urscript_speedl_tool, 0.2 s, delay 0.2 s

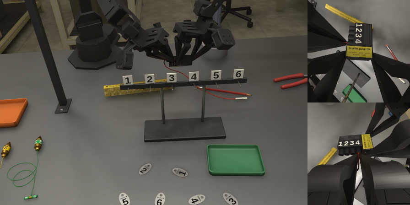R 17 437 757, 65 75 9, 59 -43 -68, 2. L 62 440 756, -39 92 0, 80 33 50, 44. Camera 1345, -4 62 79, 100 7 0

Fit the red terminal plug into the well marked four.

speedl(in_tool([0.015, 0.002, 0.012, 0.01, 0.00, -0.04]), a=5) # right
rq_move(255) # right
speedl(in_tool([0.002, 0.017, -0.006, -0.07, 0.00, 0.02]), a=5) # left
rq_move(101) # left
